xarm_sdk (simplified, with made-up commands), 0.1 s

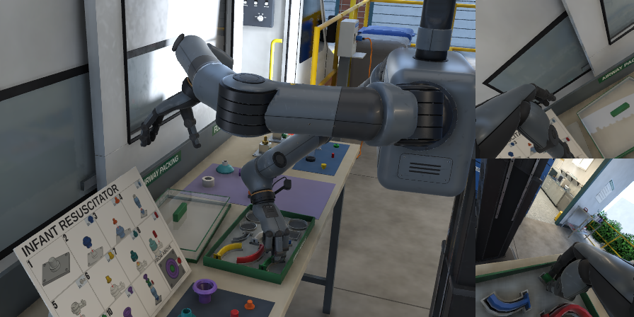R 344 -54 880, -4 7 -100, -54 84 8, 5, tips 17 35 124, 24 56 125, 6 58 124, -14 43 57. L 606 -8 1181, 0 0 -100, -100 0 0, 96, tips 17 13 122, 29 -106 123, 6 -107 125, -18 -107 121. Camera 185 1162 1624, 20 -91 -37, -97 -23 3
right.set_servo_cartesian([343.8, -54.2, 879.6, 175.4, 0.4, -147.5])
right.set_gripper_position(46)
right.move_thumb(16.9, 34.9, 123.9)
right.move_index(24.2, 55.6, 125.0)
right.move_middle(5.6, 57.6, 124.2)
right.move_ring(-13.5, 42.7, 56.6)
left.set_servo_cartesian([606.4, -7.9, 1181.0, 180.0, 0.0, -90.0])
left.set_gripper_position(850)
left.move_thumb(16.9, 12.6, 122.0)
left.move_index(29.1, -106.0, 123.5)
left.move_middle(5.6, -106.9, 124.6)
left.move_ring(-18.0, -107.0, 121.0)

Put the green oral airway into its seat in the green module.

right.set_servo_cartesian([343.8, -54.3, 878.8, 175.5, 0.3, -147.5])
right.set_gripper_position(60)
right.move_thumb(16.9, 34.6, 123.8)
right.move_index(24.2, 56.3, 124.9)
right.move_middle(5.6, 58.5, 124.4)
right.move_ring(-13.5, 41.4, 56.6)
left.set_servo_cartesian([606.5, -7.8, 1181.0, 180.0, 0.0, -90.0])
